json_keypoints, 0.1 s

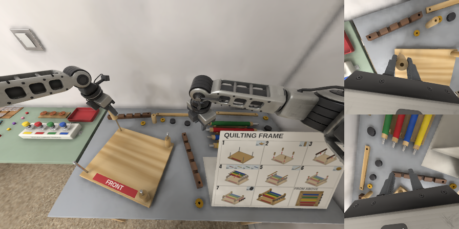R 462 -122 162, 17 -17 -97, -86 -50 -6, 38. L 536 283 166, 22 -14 -97, -52 -85 0, 27. Base. Head 0 45. Camera 121 0 562, 71 0 -71, 0 -100 0
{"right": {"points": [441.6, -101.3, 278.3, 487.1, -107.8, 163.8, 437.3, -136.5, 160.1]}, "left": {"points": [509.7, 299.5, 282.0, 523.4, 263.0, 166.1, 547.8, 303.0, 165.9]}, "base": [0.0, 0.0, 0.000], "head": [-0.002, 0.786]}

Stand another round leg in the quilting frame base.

{"right": {"points": [441.5, -101.3, 278.4, 487.0, -107.7, 163.9, 437.2, -136.5, 160.2]}, "left": {"points": [509.6, 299.4, 279.3, 530.5, 274.4, 163.4, 540.9, 291.5, 163.3]}, "base": [-0.1, 0.0, 0.000]}
